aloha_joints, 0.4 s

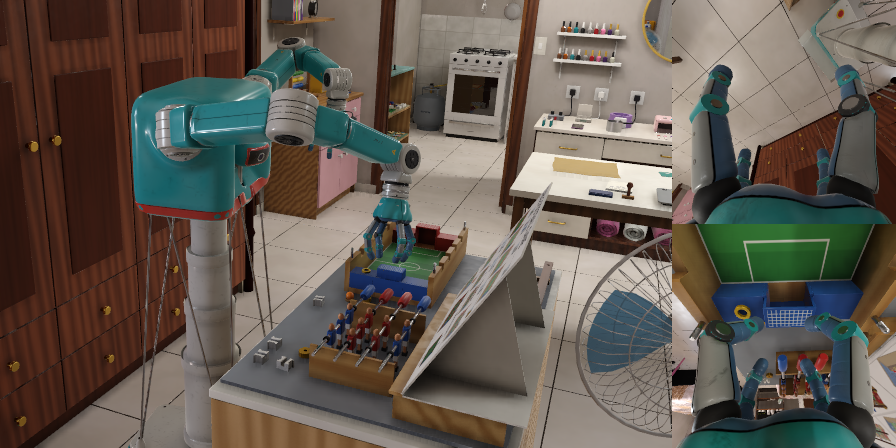R joints 99 47 -105 84 100 -81 109, 518 -272 112, -3 -30 -95, 54 -81 23, 61, tips 0 -37 123, 38 0 123, 0 37 123, -37 0 123. L joints 85 106 -78 142 -75 80 -36, 271 361 186, -1 0 -100, 0 -100 0, 126, tips 0 73 123, 73 0 123, 0 -73 123, -73 0 123. Torso joints 493. Base. Camera 649 -1681 675, -16 93 -33, 98 19 4
[1.480, 1.845, -1.357, 2.485, -1.300, 1.404, -0.633, 1.00, 0.000, 0.073, 0.123, 0.073, 0.000, 0.123, 0.000, -0.073, 0.123, -0.073, 0.000, 0.123, 1.725, 0.828, -1.839, 1.461, 1.739, -1.410, 1.898, 0.49, 0.000, -0.037, 0.123, 0.038, 0.000, 0.123, 0.000, 0.037, 0.123, -0.037, 0.000, 0.123, 0.493, 0.000, 0.000, 0.000]

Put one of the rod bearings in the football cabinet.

[1.479, 1.846, -1.358, 2.485, -1.302, 1.403, -0.634, 1.00, 0.000, 0.073, 0.123, 0.073, 0.000, 0.123, 0.000, -0.073, 0.123, -0.073, 0.000, 0.123, 1.727, 1.160, -1.866, 1.738, 1.699, -1.332, 1.691, 0.27, 0.000, -0.024, 0.123, 0.025, 0.000, 0.123, 0.000, 0.025, 0.123, -0.023, 0.000, 0.123, 0.493, 0.000, 0.000, 0.000]
